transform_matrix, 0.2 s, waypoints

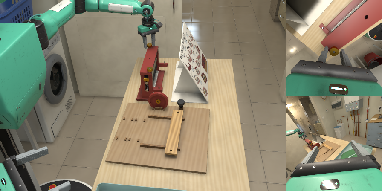R 430 -426 446, 69 71 -16, 70 -70 -11, 110. L 498 673 194, 0 0 -100, -78 -62 0, 40. Base. Camera 737 -846 984, -15 79 -60, 99 14 -7
right matrix: 0.195 0.701 0.686 0.430 0.037 -0.705 0.709 -0.426 0.980 -0.113 -0.164 0.446; gripper: 0.110
left matrix: 0.620 -0.785 -0.001 0.498 -0.785 -0.620 -0.004 0.673 0.002 0.003 -1.000 0.194; gripper: 0.040
base: 0.000 0.000 0.000

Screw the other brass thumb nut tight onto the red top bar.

right matrix: 0.194 0.701 0.687 0.430 0.037 -0.705 0.709 -0.426 0.980 -0.112 -0.162 0.446
left matrix: 0.912 -0.409 -0.001 0.498 -0.409 -0.912 0.000 0.673 -0.001 0.001 -1.000 0.193
